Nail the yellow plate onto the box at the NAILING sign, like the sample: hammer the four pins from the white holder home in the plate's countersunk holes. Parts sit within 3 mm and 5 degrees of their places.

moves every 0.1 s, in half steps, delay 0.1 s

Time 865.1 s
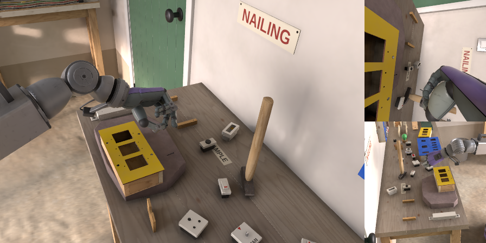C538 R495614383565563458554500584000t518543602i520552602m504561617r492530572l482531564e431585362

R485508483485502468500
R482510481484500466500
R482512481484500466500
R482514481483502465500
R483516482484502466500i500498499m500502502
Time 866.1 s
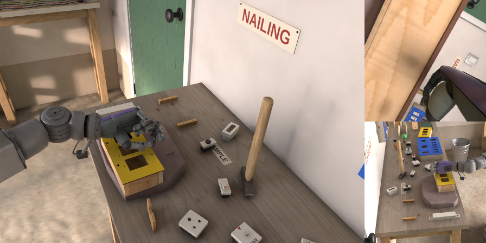C538 R487621376583521448554494584000t518543603i520552603m504564620r492530572l483531564e415610359

Rm500502502
R499498497m500502502
R499500497m500502501
R498504496
R498504496
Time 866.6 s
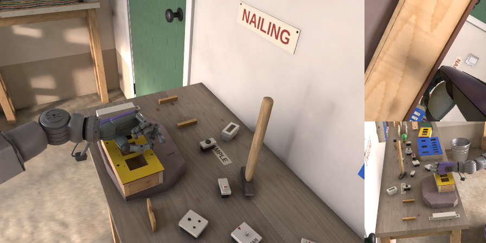C538 R487622376583521448554494584002t518543603i520552603m504567623r492530572l483531564e414610359

R498502496
hold
hold
hold
hold
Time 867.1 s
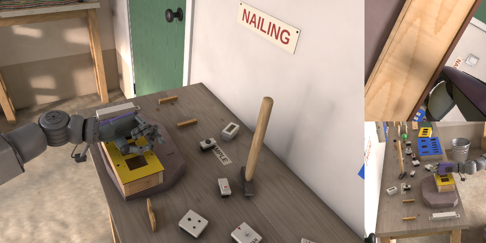C538 R486623376583521448554494584002t518543603i520553603m504568623r492530572l483531564e414611359

hold
hold
hold
hold
hold
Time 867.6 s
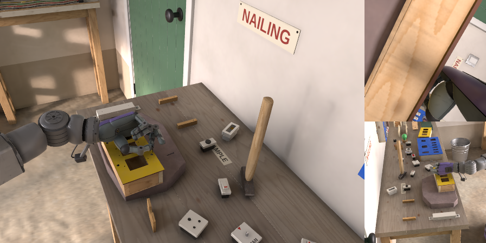C538 R486623376583521448554494584003t518543603i520553603m504568623r492530572l483531564e414611359

hold
hold
hold
Rm500496500
Rm500494499
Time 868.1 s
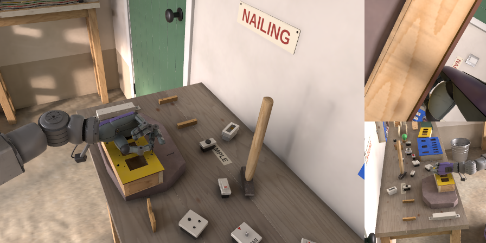C538 R486623376583521448554494584003t518543603i520553603m504568623r492530572l483531564e414611359

Rm501491497
Rm501491497
Rm501492496
Rm500492496
Rm500492496
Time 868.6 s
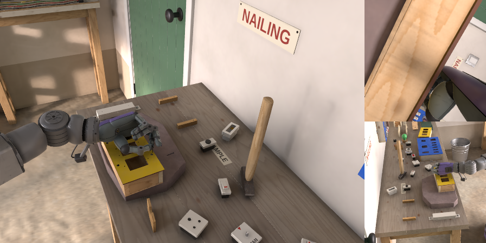C538 R486623376583521448554494584000t518543603i520553603m504558620r492530572l483531564e414611359

Rm500494497
Rm501494498
Rm501494498
Rm500495498
Rm500495497
